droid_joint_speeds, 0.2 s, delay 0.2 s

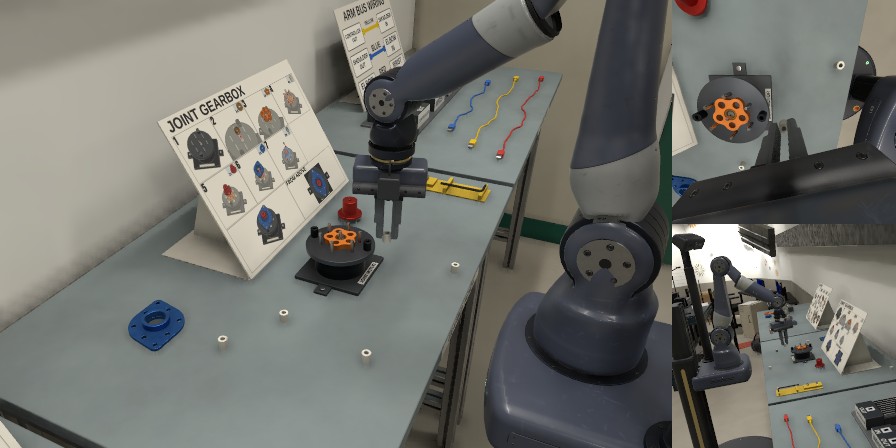R joints 8 16 110 0 54 65, 381 -46 106, 0 0 -100, -96 -29 0, 13. Torso joints 489. Base. Camera 129 710 584, 36 -78 -51, -91 -41 0

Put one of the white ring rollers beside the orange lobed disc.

[0.03, 0.20, -0.20, 0.00, 0.00, -0.06, 0.93, 0.000, 0.000, 0.000, 0.00]
